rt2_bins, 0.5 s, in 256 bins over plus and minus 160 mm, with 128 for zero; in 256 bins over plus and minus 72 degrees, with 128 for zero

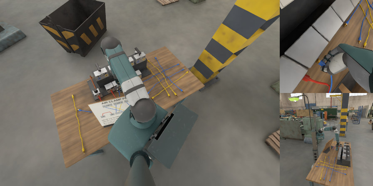R 455 -133 878, 15 59 -79, -43 -68 -59, 8, tips 14 33 124, 22 57 125, 5 55 126. Base. Head -51 63. Camera -20 124 1811, 28 -35 -89, -78 -62 0

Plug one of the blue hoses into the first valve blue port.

0 136 125 128 128 128 128 255 129 130 128 128 127 128 128 127 127 128 128 128 128 128
